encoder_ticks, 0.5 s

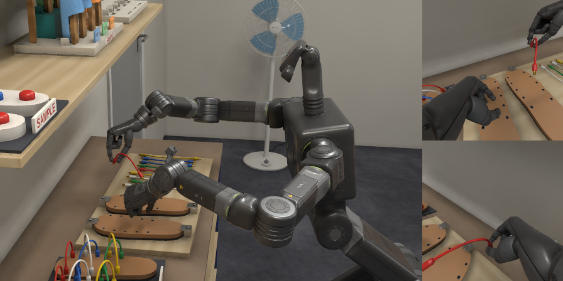R joints 92 24 -67 85 51 -64 58, 663 -13 151, 19 34 -92, 96 11 24, 1, tips 15 35 125, 16 58 125, 7 44 64, -10 42 57, -22 41 52. L joints 90 60 -75 100 88 -53 40, 568 205 86, -7 -46 -88, -99 15 0, 10, tips 15 -29 125, 15 -64 126, 6 -44 75, -10 -41 66, -22 -39 59. Torso joints 192. Base. Camera 469 1746 911, -6 -93 -37, -100 5 3
3090,2321,1285,3019,2633,1320,2711,1,15,35,125,16,58,125,7,44,64,-10,42,57,-22,41,52,3072,2728,1192,3182,3051,1446,2498,10,15,-29,125,15,-64,126,6,-44,75,-10,-41,66,-22,-39,59,192,0,0,2048

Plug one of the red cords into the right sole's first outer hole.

3062,2279,1322,3007,2589,1255,2934,0,17,43,122,17,50,123,7,44,64,-10,43,57,-21,41,52,3070,2728,1192,3182,3050,1448,2498,10,15,-29,125,15,-64,126,6,-43,74,-10,-41,66,-21,-40,60,193,0,0,2048
